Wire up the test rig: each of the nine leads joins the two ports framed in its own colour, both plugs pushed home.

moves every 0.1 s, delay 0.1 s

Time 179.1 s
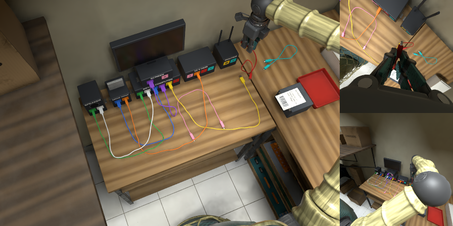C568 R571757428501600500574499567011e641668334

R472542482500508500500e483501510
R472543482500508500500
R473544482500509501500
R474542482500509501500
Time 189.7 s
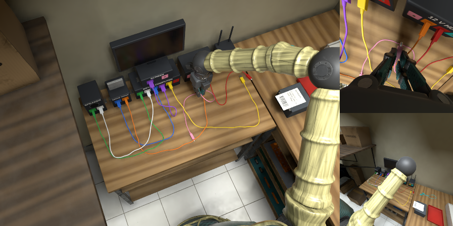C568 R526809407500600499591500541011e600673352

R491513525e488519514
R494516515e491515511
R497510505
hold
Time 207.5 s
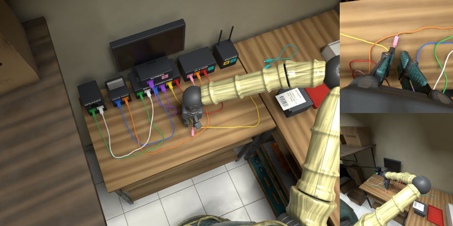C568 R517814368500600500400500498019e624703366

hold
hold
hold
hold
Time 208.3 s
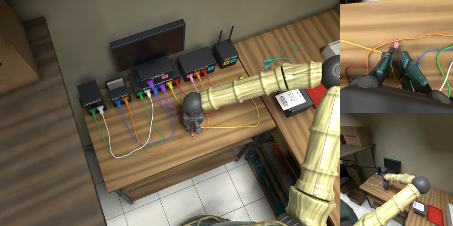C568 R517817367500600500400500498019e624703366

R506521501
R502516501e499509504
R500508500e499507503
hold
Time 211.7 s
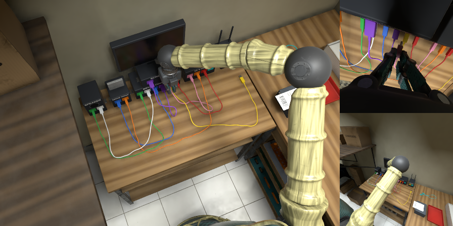C568 R494795404500600499593500538011e586678355

hold
hold
hold
R499500503e501504503
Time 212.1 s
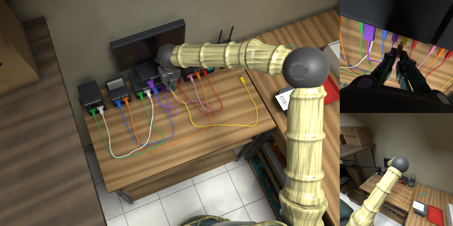C568 R493795405500600500592500538011e586678355

R498499506500501500500
R497500507
R496500507
R496500508
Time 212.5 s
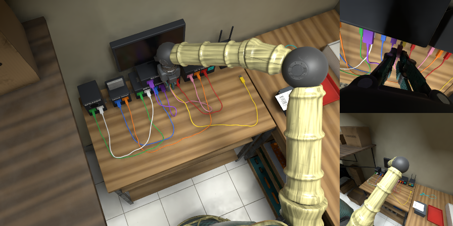C568 R493795407500600500593500537011e585680357

R496500510501500500500
R496501511502500501500
R495501512503500501500
R496500510503500501500
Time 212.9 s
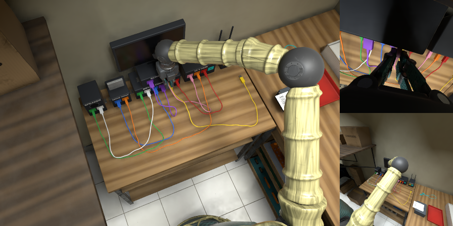C568 R491795410500600500593500537011e583681357

R497500509
R499501505502500501500
R500500501501500501500
R500500500500500500500
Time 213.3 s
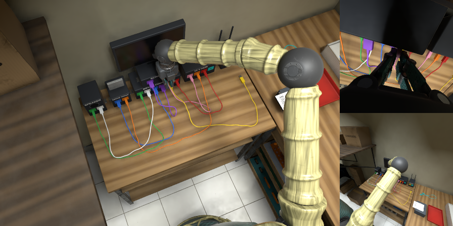C568 R491795410500600500593500537011e583681357

R500500500
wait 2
R500501500500500500510
R500501500500500500507
hold
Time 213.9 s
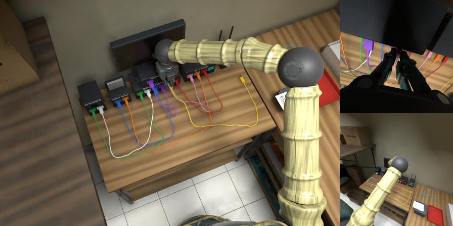C568 R491795410500600500593500537011e583681357

hold
hold
R500500500
R500494499e504500500
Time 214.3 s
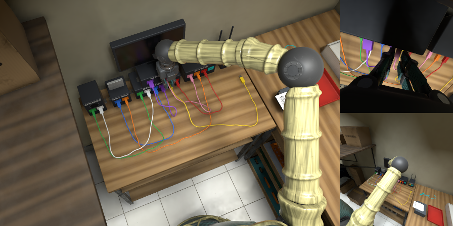C568 R491795410500600500593500537018e583681357

R501486498
R509484497500500500505
R521486496
R536492499
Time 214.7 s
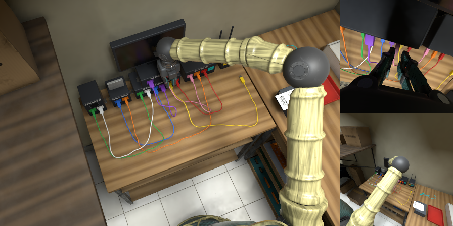C568 R494790409500600500593500537021e586679356

R547497506e541496497
R554500510e546500498
R555501512e546501496
R554500511e544501495
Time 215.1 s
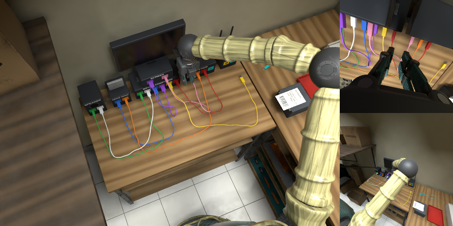C568 R518789412500600500593500537023e607677353

R554500511e543502494
R555501511e542503492
R555501511e541505491
R554500511e540505490
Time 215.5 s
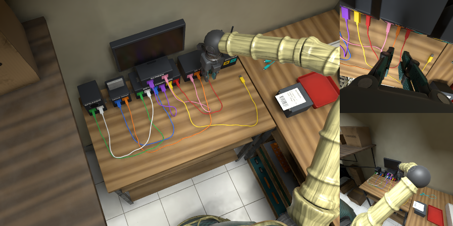C568 R539789417500600500593500537023e622678351

R554500511e540506490
R554500511e539508489
R554500511e537509488
R551507511e533511491
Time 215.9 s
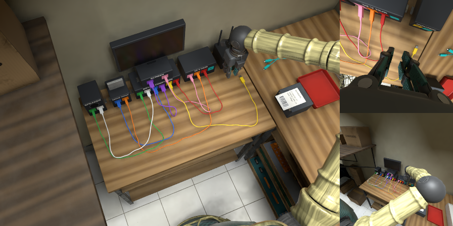C568 R563790421500600500593501537023e640681347

R544521509e527515496
R534536507e517518503
R523547505e508520509
R515548503e502519512
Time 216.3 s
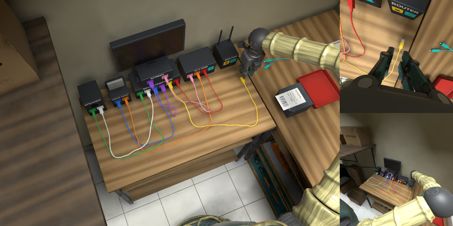C568 R581801425500600499593500537023e652687345

R510541502e500517511
R507528501
R503513500
hold
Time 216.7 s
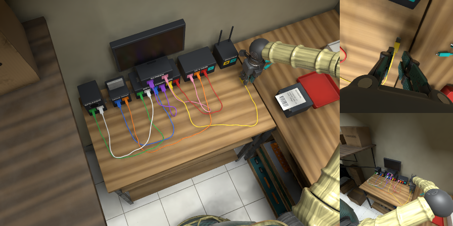C568 R585817426500600499593500537023e652695350

hold
hold
hold
R496510498500499500500
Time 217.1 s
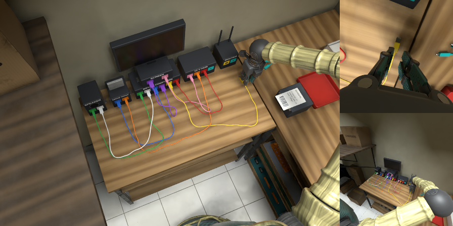C568 R585817426500600500593500537023e652695350

R493520497
R495522498500499500500
R498516500
R500508499
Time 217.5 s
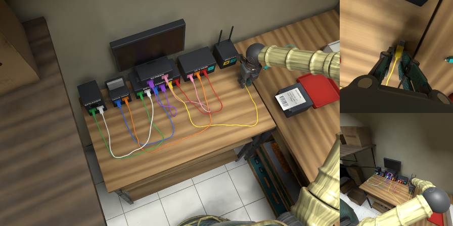C568 R583824425500600499592500539023e649697353

hold
hold
hold
R499500500500500500490
R499500500500500500490
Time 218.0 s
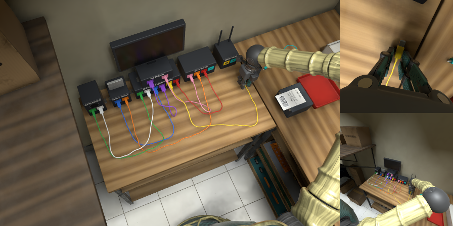C568 R583826425500600500592500539023e649698353

R500500500500500500477
hold
hold
hold
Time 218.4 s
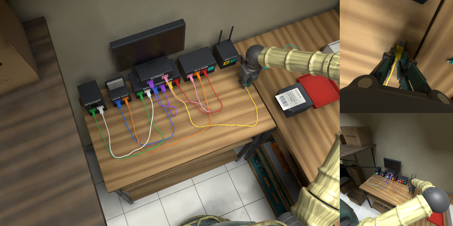C568 R583826425500600500592500539014e649698353

hold
hold
R496486500e504497496
R492473500
R480467502
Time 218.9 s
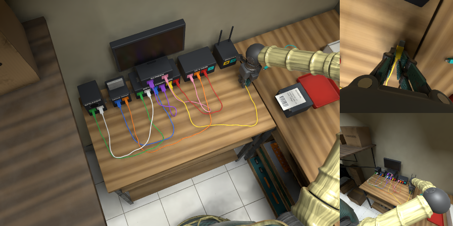C568 R582822426500600500592500539014e650697353

R468471505500501500500
R466480512
R474492518e477502512
R485504517e485510513
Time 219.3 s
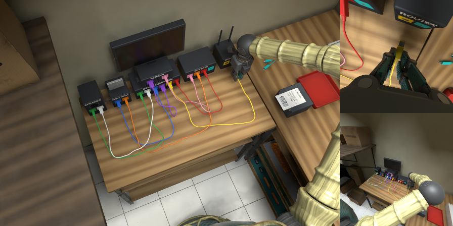C568 R569811430500600500593500538014e640692355

R493512512
R497508506
R499502501
hold
